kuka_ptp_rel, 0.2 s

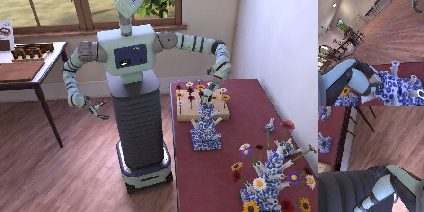R joints -41 33 4 132 -129 90 -156, 125 -201 817, -33 92 -23, 54 -2 -84, 81, tips 13 -10 103, 18 89 104, 3 90 105. L joints 34 77 -23 103 122 -76 -12, 468 318 973, 0 0 -100, -52 85 0, 18, tips 14 -23 104, 20 -54 105, 7 -54 105. Torso joints 258. Base. Camera 1444 -171 1781, -78 18 -60, 27 96 -6

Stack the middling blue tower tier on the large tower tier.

L: PTP_REL {A1 -0.39, A2 -0.40, A3 -0.13, A4 -0.17, A5 -0.54, A6 0.38, A7 -0.42}
L: GRIP(3.1)
